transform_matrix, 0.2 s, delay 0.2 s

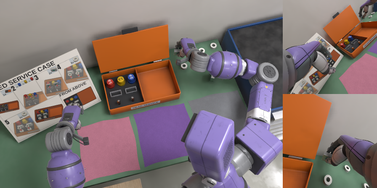R 613 -310 96, 36 4 -93, 74 -62 26, 11, tips 15 33 124, 24 60 126, 6 59 125, -10 42 56. L 590 258 203, 13 -12 -98, -75 64 -17, 37, tips 15 -20 124, 21 -73 126, 4 -73 125, -12 -73 121. Base. Camera 114 297 1300, 33 -25 -91, -64 -77 -3
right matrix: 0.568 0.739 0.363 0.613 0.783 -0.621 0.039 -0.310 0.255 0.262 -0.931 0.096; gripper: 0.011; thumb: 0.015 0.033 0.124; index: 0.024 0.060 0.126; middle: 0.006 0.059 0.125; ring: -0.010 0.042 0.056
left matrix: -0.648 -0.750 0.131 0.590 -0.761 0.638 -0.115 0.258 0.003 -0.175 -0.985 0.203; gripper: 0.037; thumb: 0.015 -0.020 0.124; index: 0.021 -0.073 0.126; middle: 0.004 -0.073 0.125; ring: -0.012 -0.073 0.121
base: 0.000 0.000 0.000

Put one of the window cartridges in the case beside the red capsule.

right matrix: 0.560 0.749 0.355 0.566 0.791 -0.611 0.042 -0.276 0.248 0.258 -0.934 0.119; gripper: 0.000; thumb: 0.016 0.047 0.120; index: 0.023 0.053 0.124; middle: 0.006 0.053 0.122; ring: -0.011 0.043 0.056
left matrix: -0.648 -0.750 0.131 0.590 -0.762 0.638 -0.115 0.258 0.003 -0.175 -0.985 0.203
